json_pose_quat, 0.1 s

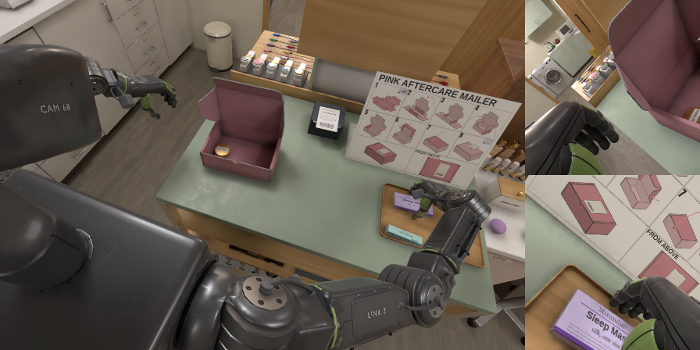R 560 -585 871, 1 -1 -100, 100 8 1, 77, tips 15 1 124, 21 93 126, 3 93 126, -12 93 122, -28 94 107. L 479 234 1034, 17 -7 -98, -92 36 -18, 42, tips 15 -19 124, 21 -76 125, 4 -75 125, -13 -75 122, -27 -78 110. Base. Camera 23 -218 1580, 53 15 -83, 35 -94 5
{"right": {"position": [0.560, -0.585, 0.871], "rotation": [0.007, 0.678, 0.735, 0.002], "gripper": 0.077, "thumb": [0.015, 0.001, 0.124], "index": [0.021, 0.093, 0.126], "middle": [0.003, 0.093, 0.126], "ring": [-0.012, 0.093, 0.122], "little": [-0.028, 0.094, 0.107]}, "left": {"position": [0.479, 0.234, 1.034], "rotation": [0.051, -0.562, 0.822, -0.075], "gripper": 0.042, "thumb": [0.015, -0.019, 0.124], "index": [0.021, -0.076, 0.125], "middle": [0.004, -0.075, 0.125], "ring": [-0.013, -0.075, 0.122], "little": [-0.027, -0.078, 0.110]}, "base": [0.000, 0.000, 0.000]}

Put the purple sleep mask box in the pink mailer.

{"right": {"gripper": 0.066, "thumb": [0.015, 0.009, 0.124], "index": [0.021, 0.086, 0.126], "middle": [0.004, 0.085, 0.126], "ring": [-0.012, 0.085, 0.122], "little": [-0.028, 0.087, 0.109]}, "left": {"rotation": [0.051, -0.562, 0.822, -0.074], "thumb": [0.015, -0.018, 0.124], "middle": [0.004, -0.074, 0.126]}}
